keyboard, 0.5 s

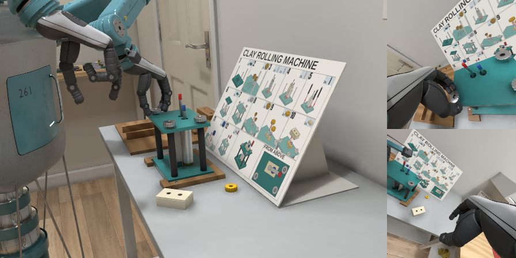R -170 130 661, 0 100 0, 100 0 8, 24, tips 15 19 125, 15 74 125, 6 43 74. L -114 243 995, 0 100 0, -66 0 -76, 34, tips 15 -23 124, 24 -72 125, 6 -71 125. Base. Camera 393, -2 29 96, 100 8 0

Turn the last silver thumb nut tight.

L> x25 thumb 0 -7 1 index 0 9 0 middle 0 9 1
